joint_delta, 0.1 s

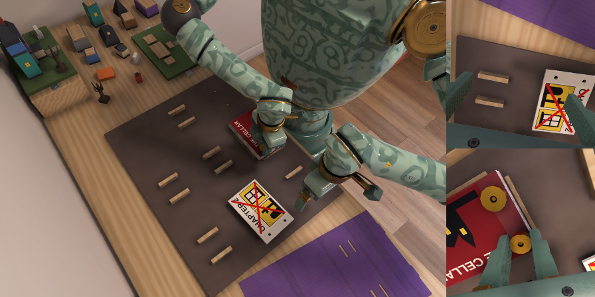R joints 91 -5 -112 98 103 -84 151, 326 79 52, 1 0 -100, 34 94 0, 23. L joints 46 62 -45 131 116 -127 7, 363 280 136, 0 -1 -100, 99 -11 0, 110. Torso joints 313. Base. Camera 717 342 823, -34 -38 -86, -74 67 0

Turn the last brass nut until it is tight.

R501500501502501499500492 B500500500
